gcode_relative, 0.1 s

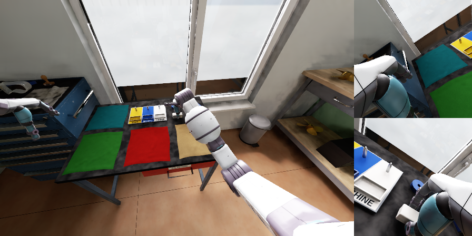R 822 -124 837, 0 0 -100, 100 -5 0, 25, tips 21 34 153, 30 79 155, 6 80 154. L 659 508 1031, 0 0 -100, -100 0 0, 119, tips 21 13 152, 30 -130 154, 6 -130 154. Base. Head -10 45. Camera 205 -14 1425, 70 -12 -71, -17 -99 0

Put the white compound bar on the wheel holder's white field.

T1 G91 G1 X0.9 Y5.8 Z10.0 A0.0 B0.0 C0.0 S10.3
